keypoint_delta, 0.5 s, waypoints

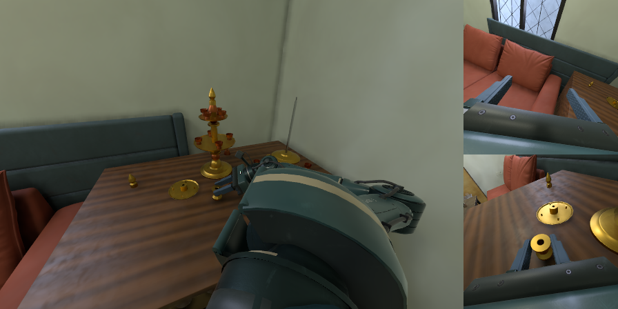R -52 389 449, -88 47 0, 0 0 100, 37. L -528 106 -197, -61 29 73, 77 0 64, 110. Base. Head -66 29. Camera 443, 0 48 88, 100 0 0

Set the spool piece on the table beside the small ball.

R501516500499499536500499463 L500500500 B500500500 E501500
